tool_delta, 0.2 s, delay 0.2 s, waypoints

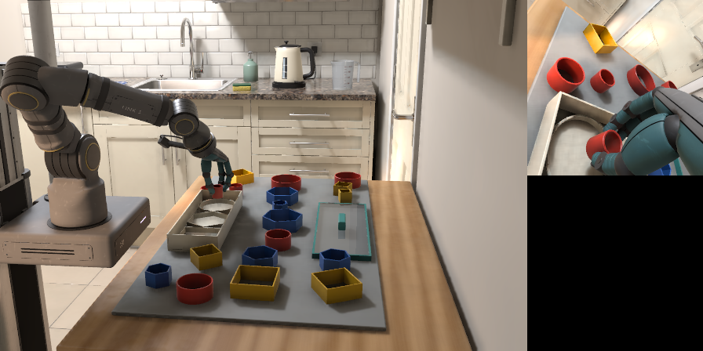R -115 420 1318, 3 100 -1, 60 -1 80, 20, tips 13 22 104, 18 55 105, 3 54 105. Base. Camera 487, 0 28 96, 100 1 0

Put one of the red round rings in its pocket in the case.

R502500527500499500485t501509498i500493498m500498499 B500500500
